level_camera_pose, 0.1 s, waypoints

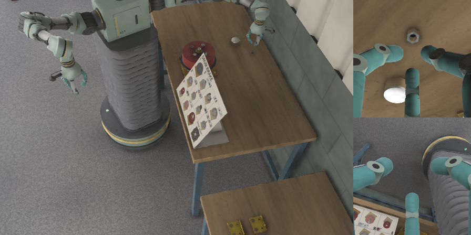R -470 1194 1091, 1 100 0, -16 0 99, 50, tips 0 -33 147, 28 16 147, -28 17 146. L 488 1431 1685, 0 100 0, 7 0 -100, 25, tips 0 20 147, 18 -10 146, -18 -10 147. Base. Camera 1518, 0 80 61, 100 0 0
R383798523501600500484500599050t500500500i500500500m500500500 L622858671500600500507500400025t500500500i500500500m500500500 B500500500

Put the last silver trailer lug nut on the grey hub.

R382799523501600500484500599050 L622860671500600500513500401030t500504500i503498500m497498500
